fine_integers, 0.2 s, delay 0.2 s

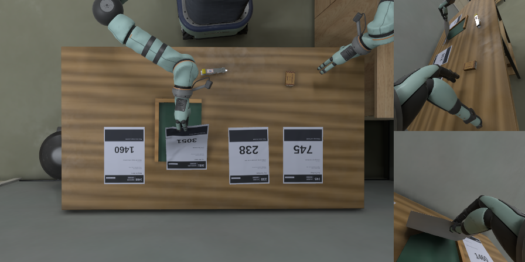R 739 -216 119, 62 3 -79, 74 -36 57, 0, tips 12 32 106, 14 42 105, 6 37 60. L 555 310 87, 0 -1 -100, -57 82 -1, 81, tips 13 10 103, 18 -88 104, 3 -89 105. Base. Camera 742 -198 1313, 1 2 -100, 10 100 2
73863,-21552,11862,22064,15244,7916,0,1187,3186,10581,1446,4215,10524,564,3675,5985,55486,30999,8733,-9326,29992,-88,8060,1281,1043,10328,1764,-8846,10445,304,-8940,10494,0,0,0

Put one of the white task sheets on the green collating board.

70432,-21110,7244,21463,14906,8562,0,1257,3861,10471,1484,3892,10419,562,3675,6031,55496,31014,8721,-9331,29999,-80,8060,1293,982,10316,1762,-8967,10436,311,-8920,10471,14,5,0
